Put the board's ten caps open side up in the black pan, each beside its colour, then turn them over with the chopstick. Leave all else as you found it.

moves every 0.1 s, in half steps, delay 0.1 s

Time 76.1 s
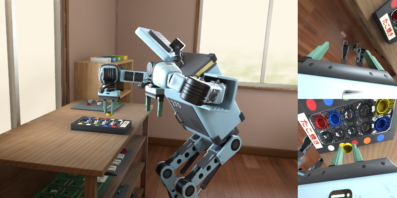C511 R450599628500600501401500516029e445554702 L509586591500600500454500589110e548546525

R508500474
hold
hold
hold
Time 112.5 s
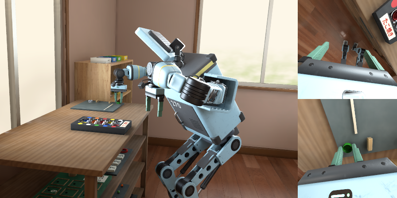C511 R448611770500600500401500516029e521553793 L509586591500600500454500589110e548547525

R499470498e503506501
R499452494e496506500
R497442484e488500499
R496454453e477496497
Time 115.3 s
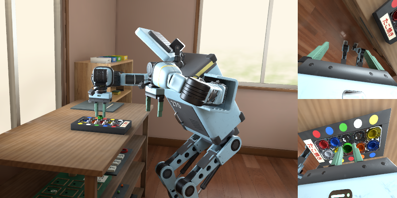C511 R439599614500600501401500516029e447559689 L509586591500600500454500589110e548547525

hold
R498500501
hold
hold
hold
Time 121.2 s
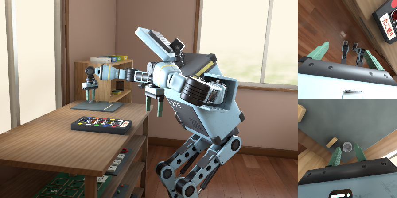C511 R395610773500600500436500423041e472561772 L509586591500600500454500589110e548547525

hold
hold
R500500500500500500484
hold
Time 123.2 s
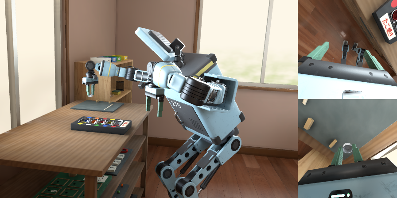C511 R397598762500600500431500427029e472559772 L509586591500600500454500589110e548547525

R529498377500524500500e497496499
R529502372500524500500
R528502370497524499500
R528504370497524499500
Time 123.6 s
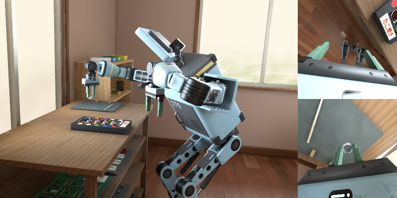C511 R403598735500600501419500441029e469559770 L509586591500600500454500589110e548547525

R528504370497524499500
R527502373498526501500
R527500373500526500500e459502449
R527502373500524500500e454496438
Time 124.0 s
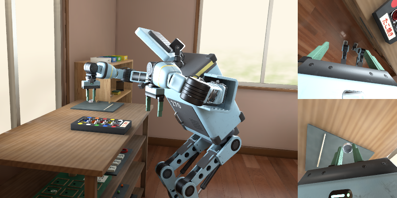C511 R409598707500600501410500457029e461561761 L509586591500600500454500589110e548547525

R527502373498524501500
R529502372497526499500
R527500373499526498500
R525502374500524500500
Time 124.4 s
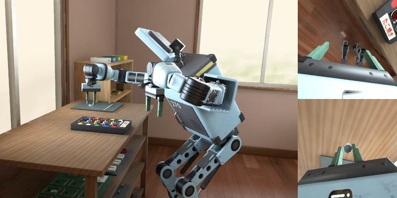C511 R415598679501600500403501475029e451561744 L509586591500600500454500589110e548547525

R527502373498524501500e467498405
R527502373498524501500e474496400
R527500373498524501500e479496393
R526502371500526500500e487498385
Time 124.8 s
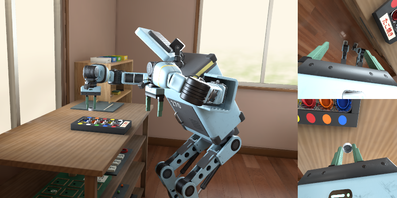C511 R420599651500600500400500492029e445561721 L509586591500600500454500589110e548547525

R527502373501526502500e495496383
R526500376499524503500e504492388
R525500383498522501500
R520500409498516501500
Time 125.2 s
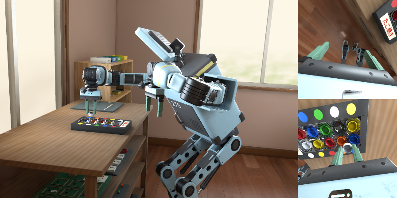C511 R426599623500600501401500511029e445560696 L509586591500600500454500589110e548547525

R513502441498510501500
R504500472498506501500
hold
hold
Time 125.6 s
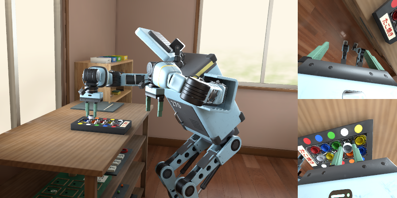C511 R428599615500600500401500516029e447559688 L509586591500600500454500589110e548547525

hold
hold
R501514502
R501528502
R500534500
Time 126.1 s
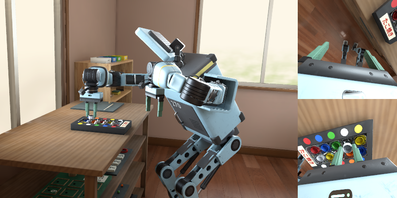C511 R428601615500600500401500516029e447561689 L509586591500600500454500589110e548547525

R500530500
R500524500
R500516500
R500510500
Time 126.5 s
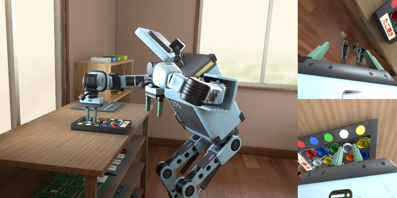C511 R428607615500600500401500516029e447564689 L509586591500600500454500589110e548547525

R500504500500500500510
R500502500500500500506
hold
hold
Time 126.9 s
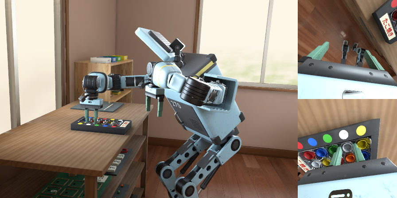C511 R428608615500600500401500516035e447564689 L509586591500600500454500589110e548547525

hold
hold
R500486500
R500470500
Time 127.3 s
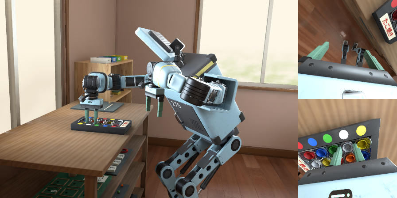C511 R428608615500600500401500516035e447564689 L509586591500600500454500589110e548547525

R500452500
R500440500e500462491
R500446500
R500462500
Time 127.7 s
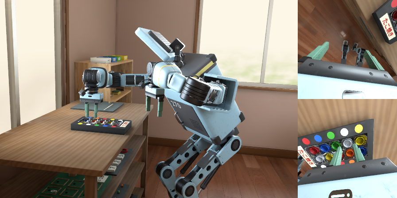C511 R428596615500600500401500516035e447557688 L509586591500600500454500589110e548547525

R500484500
hold
hold
R497500503
R495500509 B500501502
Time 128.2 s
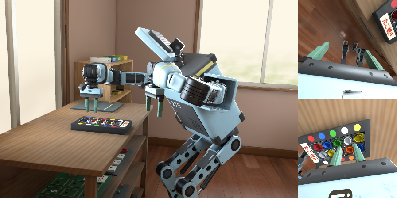C511 R428593615500600500401500516035e447556688 L509586591500600500454500589110e548547525

R493500514500502500500 B500503504
R492500521500504500500 B500505507
R490500527502504499500 B500506509
R485500535502504499500 B500507511
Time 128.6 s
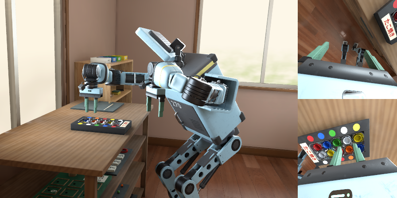C511 R428593616500600500401500516035e446557688 L511586588500600500453500588110e551547522

R484500542500506500500 B500508512
R482500548500506500500 B499509514
R479500554500506500500 B499510516
R477500559500508500500e491498553 B500511518
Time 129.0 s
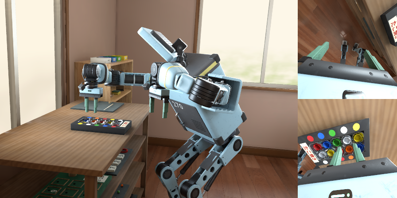C511 R428593616500600500401500516035e445558689 L516586583500600500450500586110e559547518

R476500562500508500500 B500512519
R474500567500508500500 B499512520
R474500572500508500500 B499513521
R473498574500510500500 B499514523
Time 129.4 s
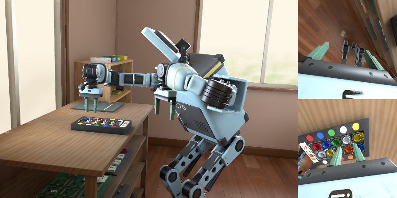C511 R427593617500600500401500517035e445559689 L524586575500600500445500583110e571547513

R471500575502510499500 B500515523
R471502575502510499500 B500515523
R472500577500510500500e502498567 B499515523
R471500580500510500500e505494573 B499515524
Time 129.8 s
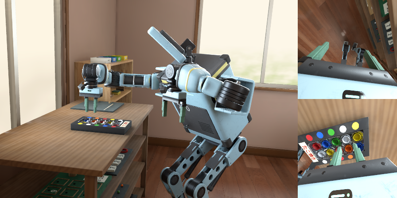C511 R427593617500600500402500517035e446560689 L533586565500600500439500579110e585547507

R472498579500510500500 B499514524
R471500575502510499500 B499514523
R472500572502508499500 B500514522
R474500572500508500500 B500514521
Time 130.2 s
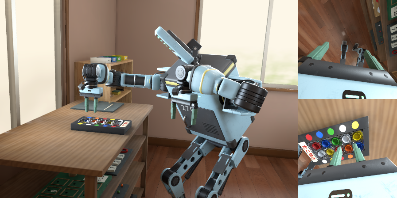C511 R427593618500600500402500518035e449559688 L544586557500600500433500574110e599547503

R474500567500508500500 B500513521
R477500564500508500500 B499512520
R477500559500508500500 B499511518
R479500554500508500500 B500510516
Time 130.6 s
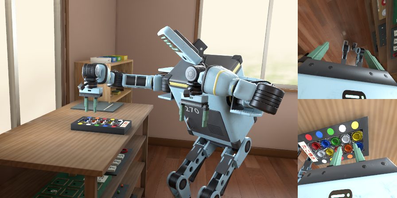C511 R427593618500600500402500517035e452560688 L554586551500600500429500570110e612547500

R481500549500506500500 B500509515
R484502542502504499500 B500508513
R486500537502504499500 B500507511
R487500530500504500500 B500506509
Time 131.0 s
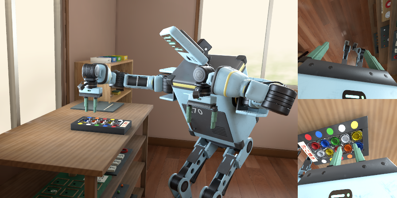C511 R427593618500600500401500517035e454560687 L560586546500600500426500567110e620547498

R490500522500504500500 B499505507
R494500516 B499503505
R498500510
hold
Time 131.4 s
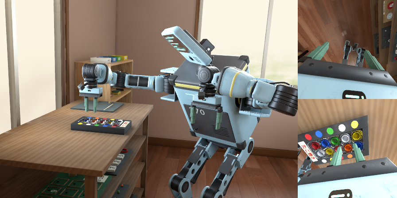C511 R427593618500600500402500518035e456560686 L564586545500600500424500566110e624547498

hold
hold
hold
R500500515503512501500
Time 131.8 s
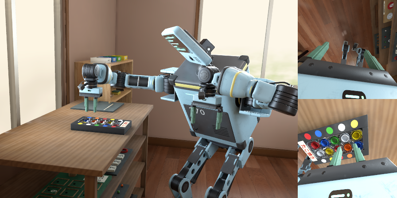C511 R427593619500600500402500518035e456560687 L563586545500600500424500566110e624547498

R502502532504528500497
R504502556508546498500
R505502573511562495500
R505502583510570493500
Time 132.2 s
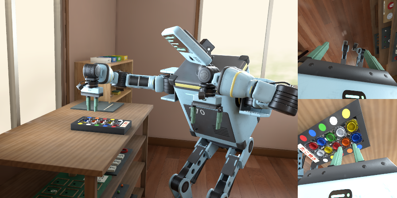C511 R428594630503600506413500549032e458560694 L563586545500600500425500566110e624547498

R508502584510572493497
R508502584511574491500
R507502583509574487500
R509502582507574486500
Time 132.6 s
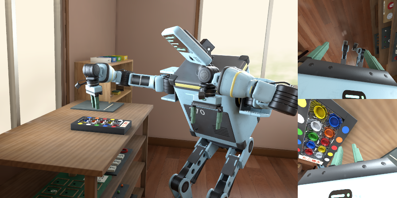C511 R429594648515599508451500587029e464559705 L563586545500600500424500566110e624547498

R509502582506574489497
R508502580503574488500
R507504578502574486500
R507504576500574487500e544494552
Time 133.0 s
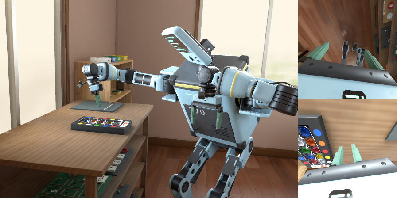C511 R431595666527596498506500600026e473556717 L563586545500600500424500566110e624547498

R507502576499572487497
R505500577494572487500
R503502578492574488500
R501502574493574490500
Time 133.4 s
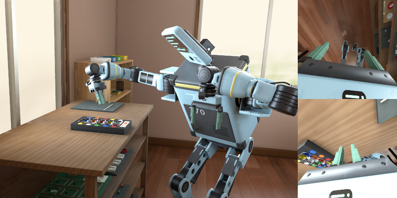C511 R432595683530593478558500581023e484554728 L563586545500600500424500566110e624547498

R501502574491574491496e561496542
R499502575490572492500e560502539
R498502578489572494500e563504537
R496504583488570497500
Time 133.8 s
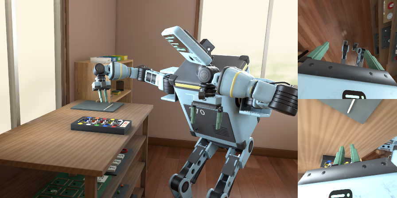C511 R432596699518588457592500538019e498554737 L563586545500600500424500566110e624546498

R498508591488566497500
R498512605490558498500
R497518609491550500500
R499516589494536501500
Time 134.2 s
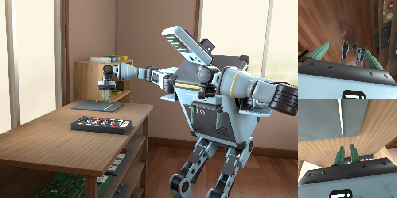C511 R432598721497584445600499494019e510555742 L564586545500600500424500566110e624547498

R501512559496524502500
R499506527
R499500507
R500500500502500499500
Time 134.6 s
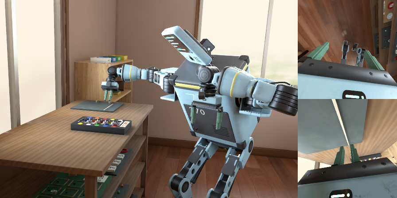C511 R432600730491583444599500483019e512556742 L564586545500600500424500566110e624547498

R500500500
hold
hold
hold
R501520497
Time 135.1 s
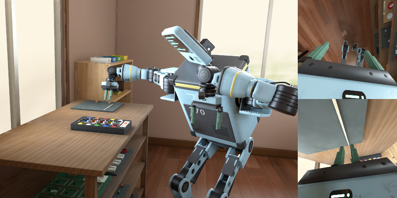C511 R432600730491583445599500483019e512555742 L563586545500600500424500566110e624547498

R500540496e504520500
R500548496e504526500
R500544496
R501530497
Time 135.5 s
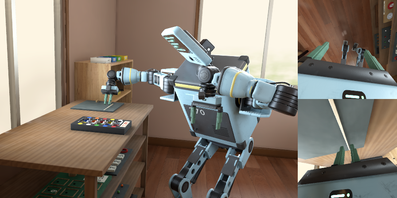C511 R432609729491583445599500483019e512560743 L563586545500600500424500566110e624547498

R502518499
R501512502
R498508501
R500504500
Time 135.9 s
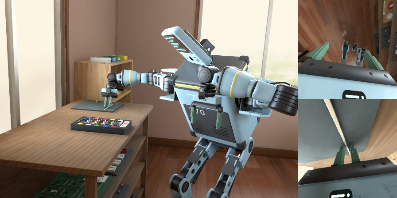C511 R432612729491583445599500483019e512561743 L564586545500600500424500566110e624547498

R500504500
hold
hold
R500502500
R500502500500500500481
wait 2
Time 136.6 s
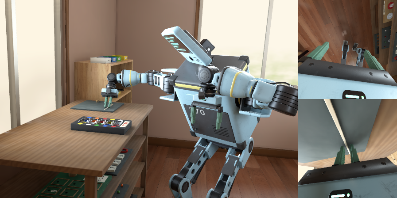C511 R432612729490583445599500483004e513561743 L563586545500600500424500566110e624547498

hold
hold
hold
R505486487504498498500
R510470469506498499500
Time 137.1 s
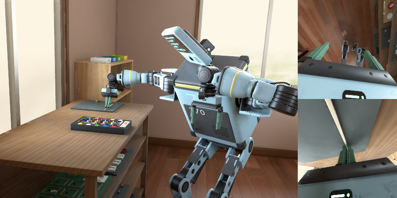C511 R433611728491583446599500484004e513560743 L563586545500600500424500566110e624547498

R516446444511500499500
R523432426514500498500
R528438408518500496500
R530452398520500495500e508460498
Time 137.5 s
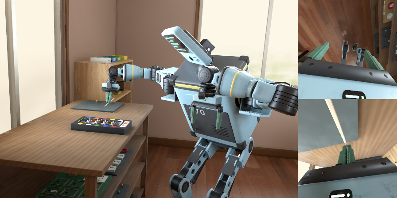C511 R437598712492589455599500484004e518550743 L564586545500600500424500566110e624547498

R534470392522500496500e495462494
R536482387522500496500e480464490
R537488384522500496500e461466483
R537488384524498495500e443470476
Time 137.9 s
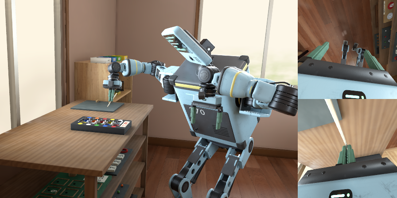C511 R444593688495596472599500483004e514542741 L564586545500600500424500566110e624547498

R537488384524498495500e423480467
R535488385522500496500e408492459
R531488395521502497500e400506451
R527490406520502495500e396520442
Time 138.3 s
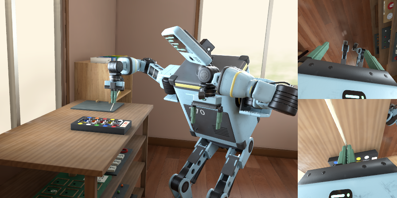C511 R452590663498600490599501484004e495540733 L563586545500600500424500566110e624547498

R522492428515502495500e423502447
R515496460508502498500e470460463
R508498479504500500500e502424475
R507496481e505426473
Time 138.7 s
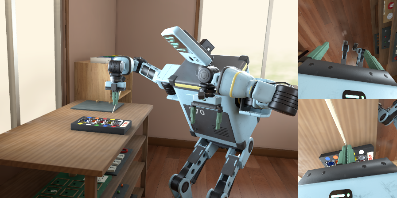C511 R455589652500600499599500483004e485533724 L563586545500600500425500566110e623547498

R505498482502498499500e503442472
R503500483504500498500e498454472
R504500485504500498500e497458470
R506498484504500498500e500456471
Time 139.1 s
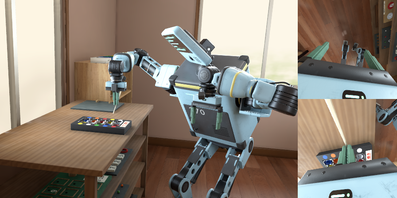C511 R456589648500600502599500484004e485522717 L563586545500600500424500566110e624547498

R506498484e501458469
R503498483503500501500e501462469
R503498483504500500500e501464469
R506498484e502466466
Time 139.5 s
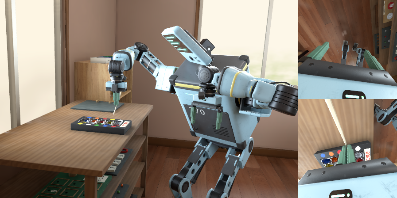C511 R457589644501600505599500484004e485513710 L563586545500600500425500566110e624547498

R506498484502500499500e503468468
R506498484504500498500e500470467
R509502467508500498500e499448430
R517506441513500499500e500426381
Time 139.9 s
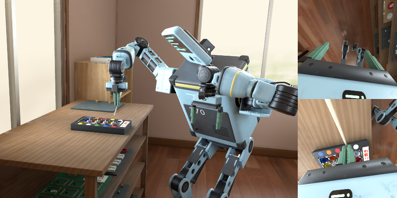C511 R459589639502600508599500484004e485505700 L563586545500600500425500566110e624547498

R521508426516500497500e502428356
R520510434513500499500e503454377
R513508452508500498500e498482419
R504504476504500498500e496498462
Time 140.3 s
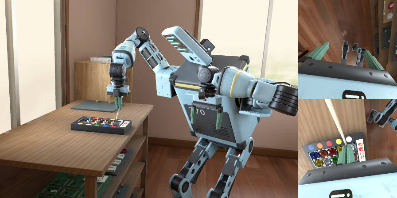C511 R463591625503598519599500484004e485494674 L564586545500600500424500566110e624547498

R501500493501500497500e496502491
hold
hold
hold
hold
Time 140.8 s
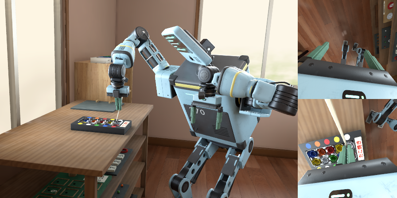C511 R463591624504598519599499484004e484494673 L563586545500600500424500566110e624547498

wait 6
R501500502
hold
hold
hold
R498494501
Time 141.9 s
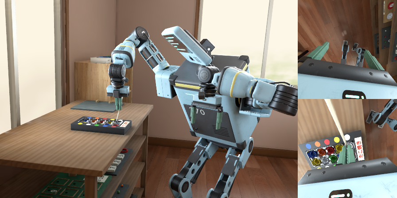C511 R463591624504598519599499484004e484494673 L563586545500600500424500566110e624547498

R498486501501500502500
R499476498
R499470498e507498515
R500474500e502502519
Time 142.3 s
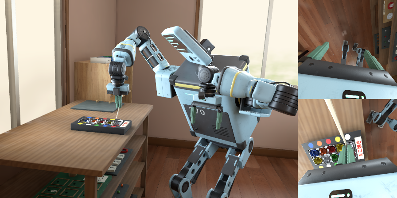C511 R463586624503598519599500484004e486493675 L564586545500600500424500566110e624547498

R500482500e500502513
R500490500
hold
hold
